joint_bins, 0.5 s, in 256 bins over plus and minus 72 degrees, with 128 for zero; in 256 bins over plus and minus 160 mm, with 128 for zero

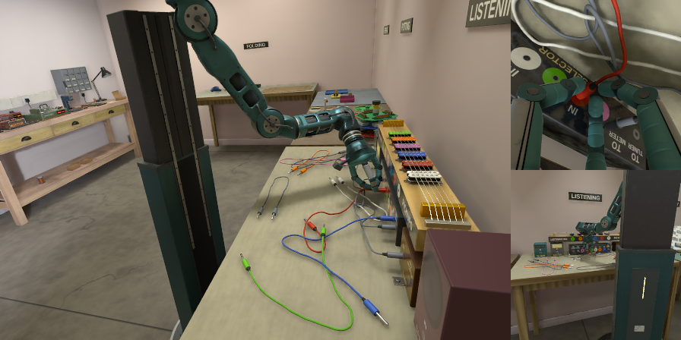R joints -51 25 66 -51 -92 -61, 475 296 53, 38 8 -92, -47 88 -12, 16, tips 0 -23 152, 11 6 151, -12 7 151. Torso joints 811. Base. Camera 705 -617 505, -57 73 -38, 81 58 -10

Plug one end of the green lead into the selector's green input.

134 117 165 146 92 150 50 128 132 128 130 129 129 128 128 129 128 128 128 128
